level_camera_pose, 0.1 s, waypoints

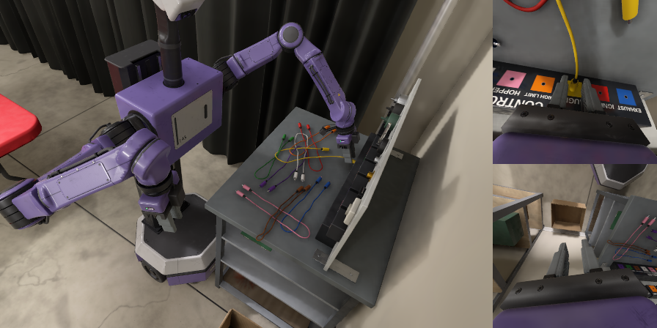R -122 601 386, 15 99 -3, 20 0 98, 27. L 494 823 867, 38 89 -24, 53 0 85, 27. Base. Camera 1674, 6 72 69, 100 -8 0
R470650346515599497520500598027 L624706467538589476553500585027 B500500500

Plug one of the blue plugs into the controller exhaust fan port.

R470650346515599497519500598027 L624705467538589476553500585027
